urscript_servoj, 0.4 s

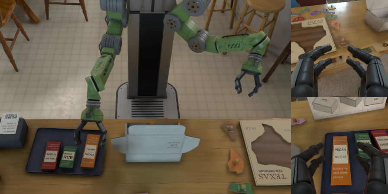R joints 11 -26 89 42 21 -62 101, 669 -292 68, 78 -8 -62, -11 -99 0, 76, tips 18 -45 147, 18 47 147, -18 47 147, -18 -47 147. L joints 61 -34 81 73 99 -124 73, 440 418 128, 78 -29 -56, -35 -94 0, 36, tips 18 26 147, 18 -26 147, -18 -26 147, -18 26 147. Torso joints 588. Base. Camera 1335 -118 1216, -62 5 -78, 3 100 4
servoj([0.1868, -0.4457, 1.5487, 0.7307, 0.3744, -1.0876, 1.7710]) # right
rq_move(102) # right
set_thumb([0.018, -0.045, 0.147]) # right
set_index([0.018, 0.047, 0.147]) # right
set_middle([-0.018, 0.047, 0.147]) # right
set_ring([-0.018, -0.047, 0.147]) # right
servoj([1.0590, -0.5974, 1.4162, 1.2811, 1.7335, -2.1636, 1.2775]) # left
rq_move(183) # left
set_thumb([0.018, 0.026, 0.147]) # left
set_index([0.018, -0.026, 0.147]) # left
set_middle([-0.018, -0.026, 0.147]) # left
set_ring([-0.018, 0.026, 0.147]) # left
set_torso([0.588])
set_base([0.000, 0.000, 0.0000])

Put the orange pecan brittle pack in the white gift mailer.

servoj([0.1884, -0.3875, 1.4801, 0.6909, 0.3603, -1.0255, 1.7442]) # right
rq_move(112) # right
set_index([0.018, 0.041, 0.147]) # right
set_middle([-0.018, 0.041, 0.147]) # right
set_ring([-0.018, -0.041, 0.147]) # right
set_thumb([0.018, 0.025, 0.146]) # left
